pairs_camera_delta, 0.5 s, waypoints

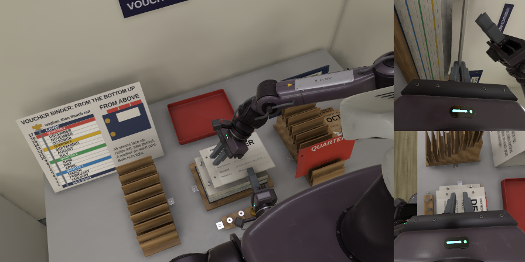R 59 88 1005, -47 65 59, -33 -76 57, 16. L 173 134 1018, -24 -78 58, -9 -57 -81, 4. Base. Camera 1034, -9 -57 -82

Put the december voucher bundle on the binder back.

R: position x=+0 y=+0 z=+0 | L: position x=-21 y=+6 z=-5 rotation rx=+1.7 ry=+3.2 rz=-3.1 grip=-4 | base forward=+0 left=+0 turn_left=+0.0
